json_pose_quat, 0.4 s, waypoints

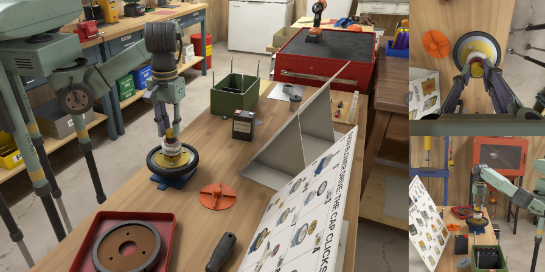R 604 -133 162, 0 0 -100, -97 24 0, 26. Base. Camera 856 -794 570, -20 83 -53, 98 22 -2
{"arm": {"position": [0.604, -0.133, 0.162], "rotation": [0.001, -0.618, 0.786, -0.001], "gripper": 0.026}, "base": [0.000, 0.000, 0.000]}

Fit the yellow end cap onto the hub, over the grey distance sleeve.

{"arm": {"gripper": 0.065}}
